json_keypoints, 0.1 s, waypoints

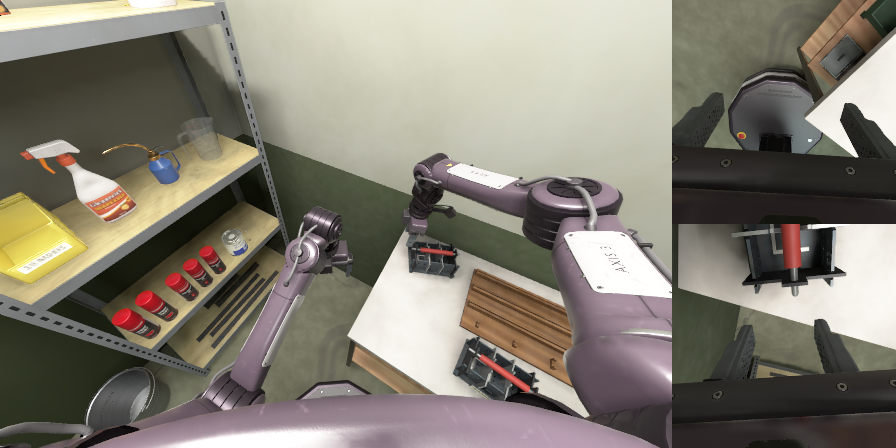R 601 -297 824, 0 0 -100, -97 23 0, 55. L 443 1 883, 0 0 -100, 0 -100 0, 110. Base. Camera 133 -8 1452, 65 -4 -76, -6 -100 0
{"right": {"points": [600.7, -297.2, 944.2, 637.4, -305.4, 824.2, 564.1, -288.2, 824.2]}, "left": {"points": [443.1, 0.4, 1003.3, 442.9, -64.4, 883.2, 443.0, 65.6, 883.4]}, "base": [0.0, 0.0, 0.000]}

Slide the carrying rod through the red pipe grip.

{"right": {"points": [629.2, -280.9, 955.9, 665.7, -290.2, 835.9, 592.4, -272.9, 835.9]}, "left": {"points": [443.6, 0.7, 1002.9, 443.4, -64.2, 882.9, 443.4, 65.8, 883.0]}, "base": [0.1, -0.2, 0.000]}
